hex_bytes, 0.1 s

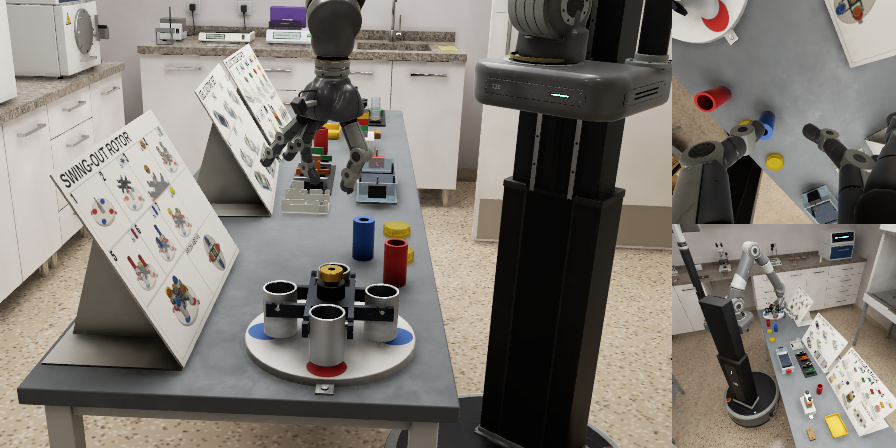R -3 360 1253, 0 100 0, -79 0 62, 50, tips 0 -38 176, 30 124 157, 0 35 178, -30 124 157. Base. Camera 519, 1 34 94, 100 -2 0

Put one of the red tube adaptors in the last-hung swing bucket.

6F18E6802800800800ABC800800800800800800800800800800800800800800800
